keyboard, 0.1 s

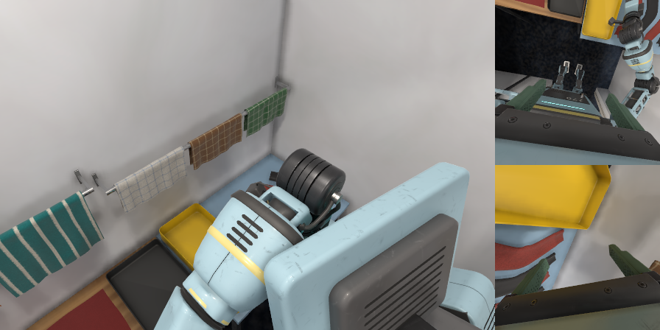R -7 935 670, -60 53 60, -73 -67 -12, 110. L 92 513 284, 0 100 0, 73 0 69, 110. Base. Camera 1099, 2 70 72, 100 -2 0

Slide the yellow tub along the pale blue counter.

R> a8 f18 s40 k8 e2 l2
